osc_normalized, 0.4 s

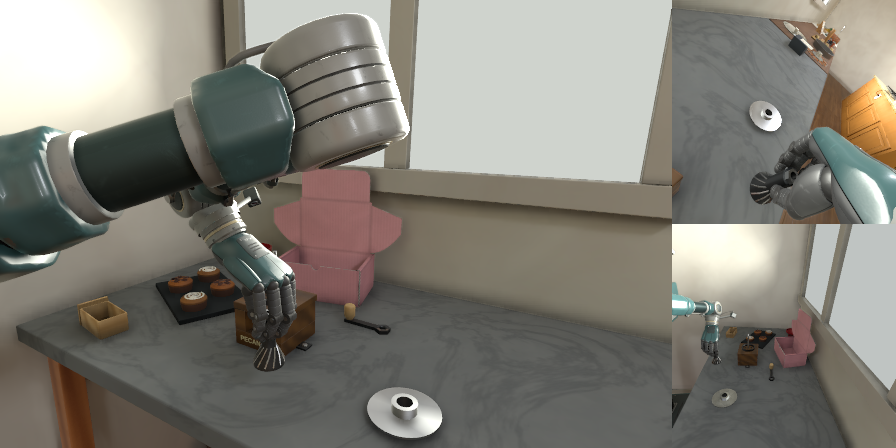R 384 -260 124, 0 0 -100, 4 -100 0, 13, tips 15 33 124, 21 60 125, 4 60 125, -12 55 122, -28 57 109. Base. Camera -44 -585 398, 87 44 -23, 46 -89 1

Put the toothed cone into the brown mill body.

[0.231, 0.149, 0.485, -0.010, 0.003, 0.125, 1.00, -0.002, 0.029, -0.011, -0.004, -0.016, -0.001, 0.004, -0.013, -0.005, 0.000, 0.000, 0.000, 0.000, 0.000, 0.000, 0.000, 0.000, 0.000]
